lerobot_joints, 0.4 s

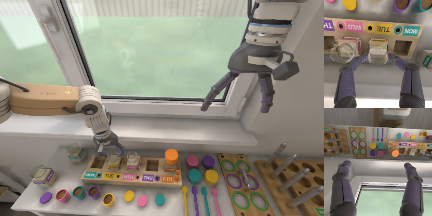R joints 147 8 -118 83 -84 56 63, 375 -164 446, 0 0 -100, 0 100 0, 126, tips 0 -74 146, 0 74 147. L joints 99 24 -120 87 -64 8 69, 435 243 114, 2 0 -100, -10 100 0, 44, tips 0 31 146, 0 -30 147. Torso joints 523. Base. Camera 107 5 645, 79 4 -61, 5 -100 0
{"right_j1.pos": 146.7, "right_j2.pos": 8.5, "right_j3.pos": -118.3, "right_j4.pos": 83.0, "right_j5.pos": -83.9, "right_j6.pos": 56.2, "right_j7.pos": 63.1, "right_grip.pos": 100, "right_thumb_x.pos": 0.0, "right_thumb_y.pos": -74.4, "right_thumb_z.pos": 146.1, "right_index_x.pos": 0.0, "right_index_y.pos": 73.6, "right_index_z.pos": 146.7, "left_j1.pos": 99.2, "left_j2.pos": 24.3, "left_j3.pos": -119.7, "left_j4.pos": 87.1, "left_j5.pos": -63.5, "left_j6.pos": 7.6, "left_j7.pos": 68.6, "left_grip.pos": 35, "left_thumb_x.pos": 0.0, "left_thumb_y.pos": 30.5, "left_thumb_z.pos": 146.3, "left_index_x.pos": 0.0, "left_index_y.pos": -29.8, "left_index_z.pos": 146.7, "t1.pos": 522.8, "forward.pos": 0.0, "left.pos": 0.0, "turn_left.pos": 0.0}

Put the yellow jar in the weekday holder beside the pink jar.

{"right_j1.pos": 146.7, "right_j2.pos": 8.4, "right_j3.pos": -118.3, "right_j4.pos": 83.0, "right_j5.pos": -83.9, "right_j6.pos": 56.2, "right_j7.pos": 63.1, "right_grip.pos": 100, "right_thumb_x.pos": 0.0, "right_thumb_y.pos": -74.4, "right_thumb_z.pos": 146.1, "right_index_x.pos": 0.0, "right_index_y.pos": 73.6, "right_index_z.pos": 146.8, "left_j1.pos": 104.2, "left_j2.pos": 28.9, "left_j3.pos": -119.1, "left_j4.pos": 89.1, "left_j5.pos": -66.9, "left_j6.pos": 10.7, "left_j7.pos": 65.5, "left_grip.pos": 53, "left_thumb_x.pos": 0.0, "left_thumb_y.pos": 42.8, "left_thumb_z.pos": 146.3, "left_index_x.pos": 0.0, "left_index_y.pos": -43.2, "left_index_z.pos": 146.9, "t1.pos": 522.8, "forward.pos": 0.2, "left.pos": -0.1, "turn_left.pos": 0.0}
